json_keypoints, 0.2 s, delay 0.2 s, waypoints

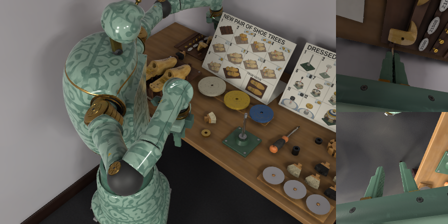R 325 -249 1118, 0 0 -100, 21 98 -1, 30. L 430 699 939, 10 10 -99, -80 60 -2, 2. Base. Camera 432 -978 1982, -13 70 -71, 99 13 -6
{"right": {"points": [325.0, -248.1, 1238.3, 319.4, -273.0, 1118.4, 330.0, -224.3, 1118.1]}, "left": {"points": [418.0, 686.4, 1057.8, 421.0, 705.2, 938.8, 438.5, 691.9, 939.1]}, "base": [0.0, 0.0, 0.000]}

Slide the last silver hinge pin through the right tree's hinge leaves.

{"right": {"points": [325.1, -248.2, 1238.2, 319.3, -273.1, 1118.4, 329.8, -224.4, 1118.1]}, "left": {"points": [388.7, 674.2, 1087.8, 394.4, 692.0, 968.9, 408.2, 677.4, 969.0]}, "base": [0.3, 0.3, 0.000]}
